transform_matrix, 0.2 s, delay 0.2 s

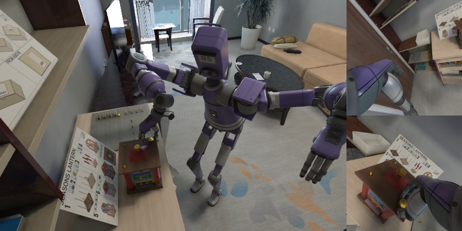R 464 -112 210, -4 2 -100, 90 -44 -4, 27, tips 16 24 123, 24 66 125, 6 68 124, -10 43 56. L 300 500 368, 0 0 -100, -100 0 0, 96, tips 15 12 123, 21 -106 124, 4 -106 125, -13 -107 122. Base. Camera 860 422 893, -57 -53 -63, -66 75 -4
right matrix: 0.440 0.897 -0.040 0.464 0.898 -0.440 0.017 -0.112 -0.002 -0.043 -0.999 0.210; gripper: 0.027; thumb: 0.016 0.024 0.123; index: 0.024 0.066 0.125; middle: 0.006 0.068 0.124; ring: -0.010 0.043 0.056
left matrix: -0.003 -1.000 0.005 0.300 -1.000 0.003 0.001 0.500 -0.001 -0.005 -1.000 0.368; gripper: 0.096; thumb: 0.015 0.012 0.123; index: 0.021 -0.106 0.124; middle: 0.004 -0.106 0.125; ring: -0.013 -0.107 0.122
base: 0.000 0.000 0.000

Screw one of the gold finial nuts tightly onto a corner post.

right matrix: -0.392 0.918 -0.050 0.463 0.920 0.392 -0.018 -0.111 0.003 -0.053 -0.999 0.209; gripper: 0.031; thumb: 0.016 0.023 0.124; index: 0.024 0.069 0.126; middle: 0.006 0.068 0.125; ring: -0.010 0.041 0.063
left matrix: -0.002 -1.000 0.004 0.300 -1.000 0.002 0.001 0.500 -0.001 -0.004 -1.000 0.368
